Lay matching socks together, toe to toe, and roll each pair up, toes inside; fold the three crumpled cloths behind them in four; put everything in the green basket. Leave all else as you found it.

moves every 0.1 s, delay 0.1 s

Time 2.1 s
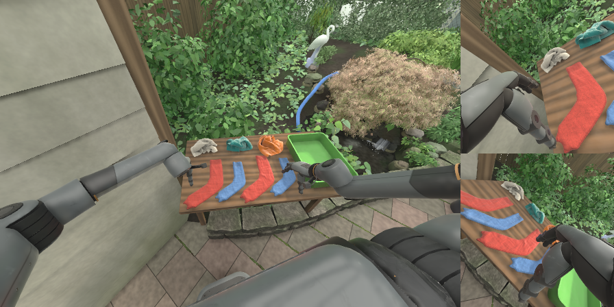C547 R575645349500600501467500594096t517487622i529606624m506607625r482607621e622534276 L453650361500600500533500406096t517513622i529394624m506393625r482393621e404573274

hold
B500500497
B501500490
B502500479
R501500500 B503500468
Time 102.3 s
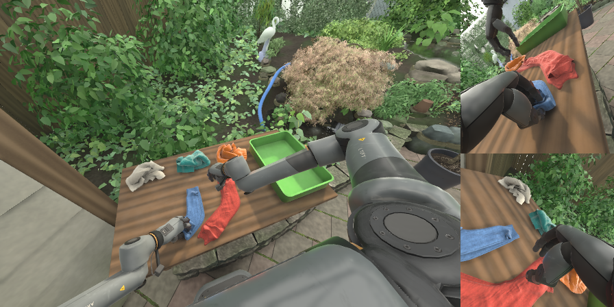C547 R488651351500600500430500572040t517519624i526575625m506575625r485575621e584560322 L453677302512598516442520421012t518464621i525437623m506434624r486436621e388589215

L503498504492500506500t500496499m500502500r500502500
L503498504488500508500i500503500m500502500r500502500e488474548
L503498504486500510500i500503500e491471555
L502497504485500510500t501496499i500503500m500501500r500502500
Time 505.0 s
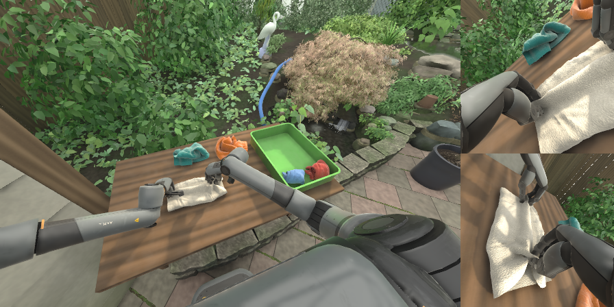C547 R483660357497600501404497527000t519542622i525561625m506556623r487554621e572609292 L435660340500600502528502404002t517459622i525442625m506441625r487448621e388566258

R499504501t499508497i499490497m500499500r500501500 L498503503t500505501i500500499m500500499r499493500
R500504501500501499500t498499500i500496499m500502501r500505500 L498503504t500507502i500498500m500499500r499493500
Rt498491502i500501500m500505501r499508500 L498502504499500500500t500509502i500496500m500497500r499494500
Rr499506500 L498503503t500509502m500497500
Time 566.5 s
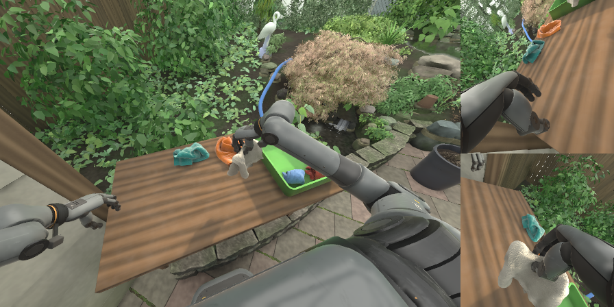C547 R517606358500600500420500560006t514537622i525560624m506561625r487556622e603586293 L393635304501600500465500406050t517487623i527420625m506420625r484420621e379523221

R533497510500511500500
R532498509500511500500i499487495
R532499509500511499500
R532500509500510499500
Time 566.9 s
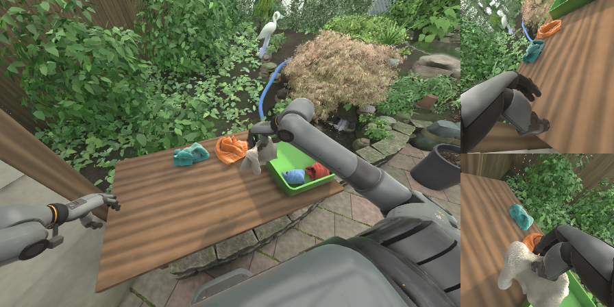C547 R532604362499600500431499572006t514537622i525559624m506561625r487556622e609584285 L393635304501600500465500406050t517487623i527420625m506420625r484420621e379523221

R533500509500510500500
R533500508500511500500
R533500508500511499500
R532500508500510499500
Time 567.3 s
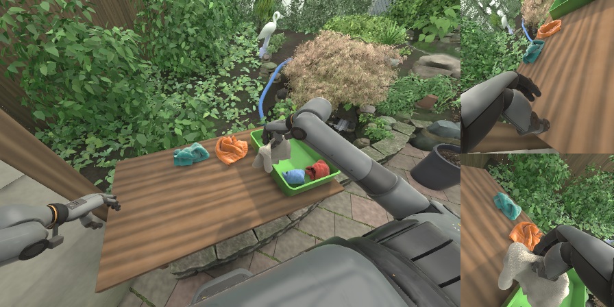C547 R546605366499600500443500582006t513537622i525559624m506561625r487556622e612584279 L393635304501600500465500406050t517487623i527420625m506420625r484420621e379523221

R531500508500509500500
R530500508500509500500t506522491
R529500507500509499500
R528499506500508499500
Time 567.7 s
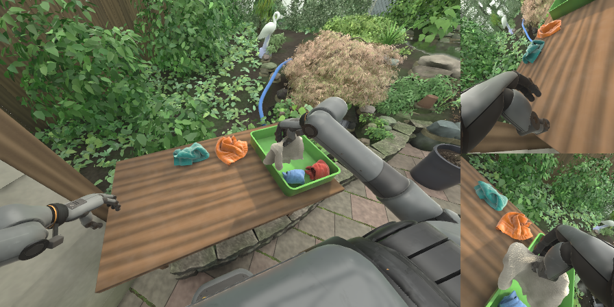C547 R560605369500600500455500589006t513537622i525559624m506561625r487556622e614583274 L393635304501600500465500406050t517487623i527420625m506420625r484420621e379523221

R525499506500507500500
R522500506500506500500
R520503505500505500500
R519505505500504499500
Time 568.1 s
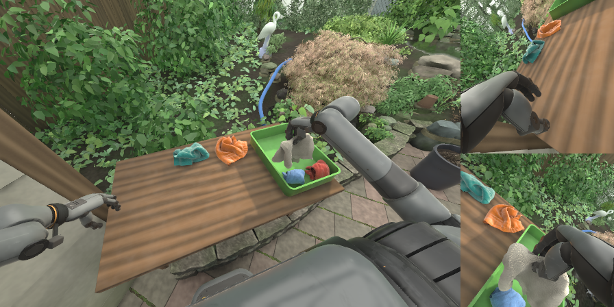C547 R571605372500600500464500593006t513537622i525559624m506561625r487556622e615583272 L393635304501600500465500406050t517487623i527420625m506420625r484420621e379523221

R518508505500504499500
R518512504500504500500
R516515503500504500500
R513515503
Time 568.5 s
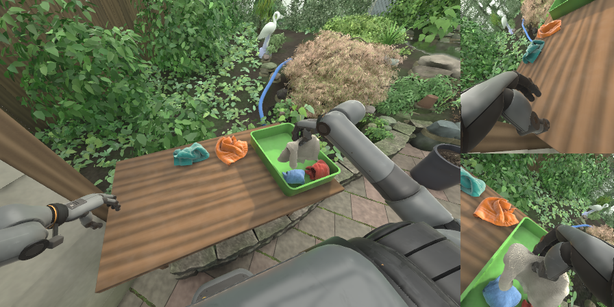C547 R579609374500600500469500595006t512537622i525559624m506561625r487556622e615584270 L393635304501600500465500406050t517487623i527420625m506420625r484420621e379523221

R507509502
R502503501501501500500
R500500500
hold
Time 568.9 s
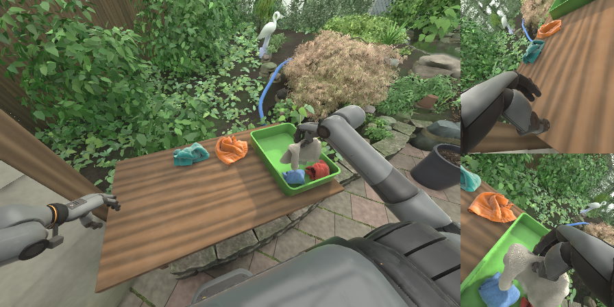C547 R581612375500600500471500596006t512537622i525559624m506561625r487556622e615585268 L393635304501600500465500406050t517487623i527420625m506420625r484420621e379523220

R500500499
R502506500
R504512501500501500500
R503514502499501500500
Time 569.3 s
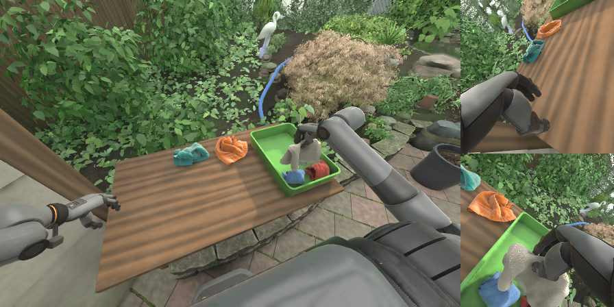C547 R582614375500600500471500596006t512537622i525559624m506561625r487556622e615586268 L393635304501600500465500406050t517487623i527420625m506420625r484420621e379523221

R502514502
R500514503
R499514504499500499500
R499513504498500499500
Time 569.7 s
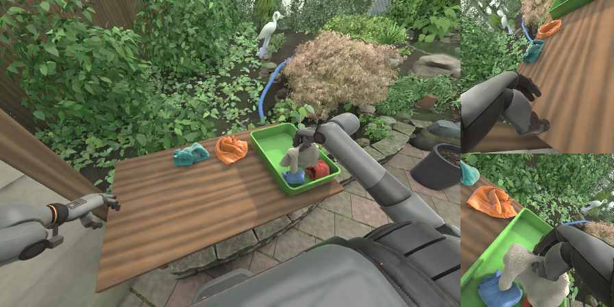C547 R583621376500600499472501596006t512537622i525559624m506561625r487556622e614587268 L393635304501600500465500406050t517487623i527420625m506420625r484420621e379523221

R499513505498500499500
R499513506498500500500
R498511506498501500500
R498510507498501499500
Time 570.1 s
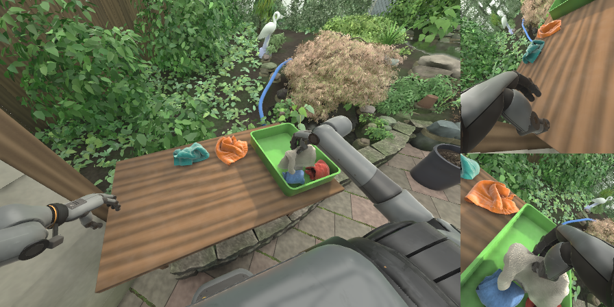C547 R582626378501600496472504596006t512537622i525559624m506561625r487556622e613588271 L393635304501600500465500406050t517487623i527420625m506420625r484420621e379523221

R498509508497500499500
R497509510497500499500
R496508512497500499500
R496507514496500498500
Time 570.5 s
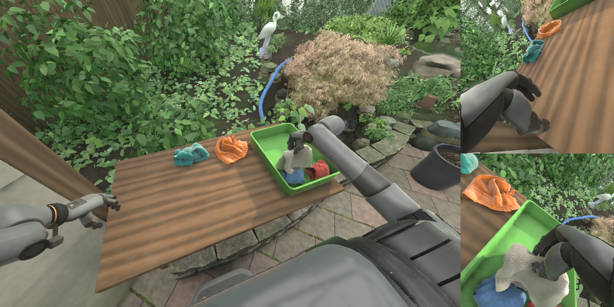C547 R581631382502600491472509596006t512537622i525558624m506561625r487556622e611588276 L393635304501600500465500406050t517487623i527420625m506420625r484420621e379523221

R496507514496500498500i499488496
R495507514496500499500
R495507514496500499500i499488496
R496508514496500498500m500491496r500498499
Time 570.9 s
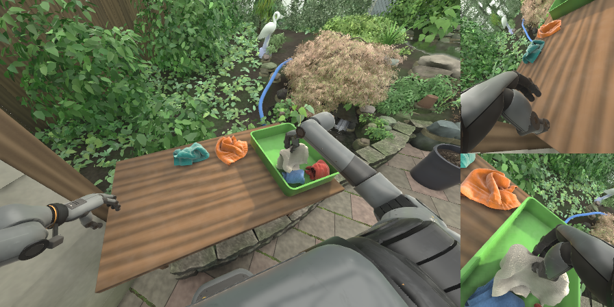C547 R579634388504599485472516595006t512536622i524558624m506561625r487556622e607588284 L393635304501600500465500406050t517487623i527420625m506420625r484420621e379523220

R496508513496500498500
R496509512496500499500i499488495m500491496
R496509511497500499500
R497509511497501499500
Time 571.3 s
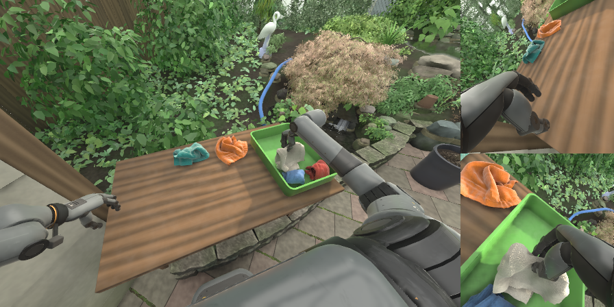C547 R577638393506597478472523593006t512536622i524557624m506560625r487556621e602588293 L393635304501600500465500406050t517487623i527420625m506420625r484420621e379523220

R497509511497501499500
R496510511497500499500
R497511510497500499500t507524491
R497511510497500499500
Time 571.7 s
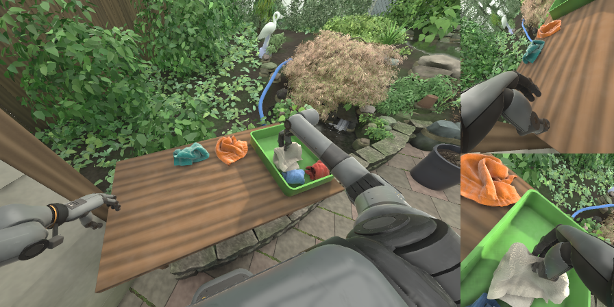C547 R576642398507596473473528592006t512536622i524557623m506560624r487556621e596587300 L393635304501600500465500406050t517487623i527420625m506420625r484420621e379523220

R497510510497500499500
R498509509498500499500m500491497
R498509507498500499500
R498509507498500499500r500498500
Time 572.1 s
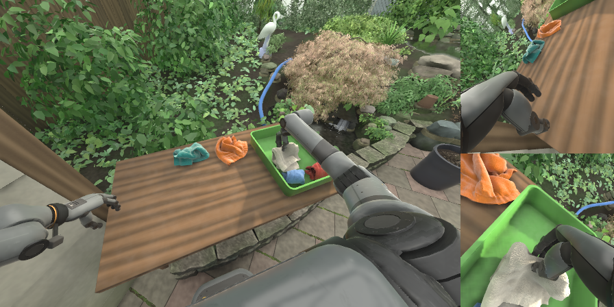C547 R575647401509595469473532591006t512536623i524557624m506560625r487556621e590587306 L393635304501600500465500406050t517487623i527420625m506420625r484420621e379523220

R498509506m500490496
R498509506499500499500
R499509505498500499500
R499509505498500499500r500498499
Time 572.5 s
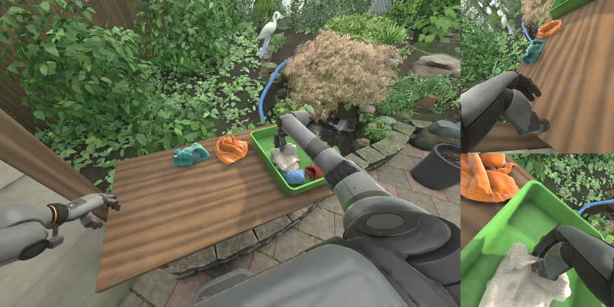C547 R574651404510594467474535590006t512536623i524557623m506560625r487555622e584586310 L393635304501600500465500406050t517487623i527420625m506420625r484420621e379523221

R499508504
R499506504499500499500
R499505503
hold
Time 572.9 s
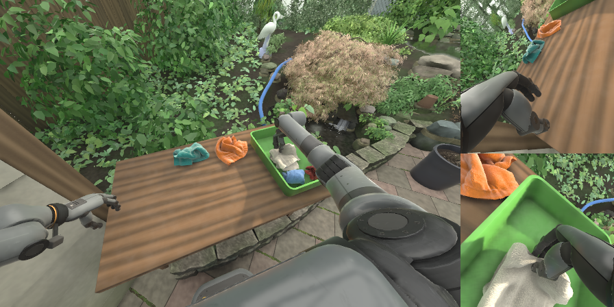C547 R574654406511593464474537589006t512536623i524557623m506560625r487555621e579584314 L393635304501600500465500406050t517487623i527420625m506420625r484420621e379523221

hold
R500500500
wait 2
R500501500
R500503501
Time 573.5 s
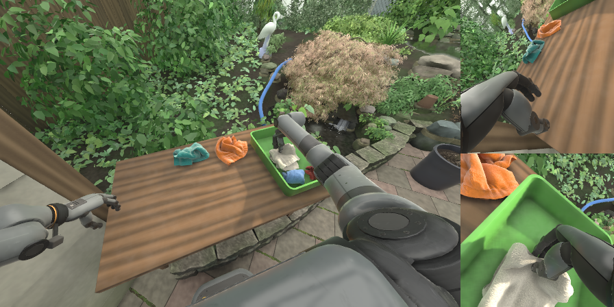C547 R573655406511593464474537589006t512536623i524557623m506560625r487555621e578584315 L393635304501600500465500406050t517487623i527420625m506420625r484420621e379523221

R500505501501500501500
R500506501502500501500
R500506500
R500504500502500500500t507523491i499489496m500491496
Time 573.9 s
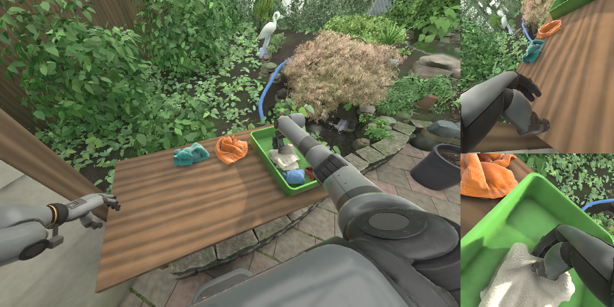C547 R573657407510593466474536590006t512536623i524557623m506560625r487555621e578585315 L393635304501600500465500406050t517487623i527420625m506420625r484420621e379523221

R499503501502500501500t506518494i499491497m500493497
R500502501502500501500t506516495i499492498
R500501501t505513496i500494498m500495498r500500499
R500501501502500501500t505505499i500499500m500498499r500504500
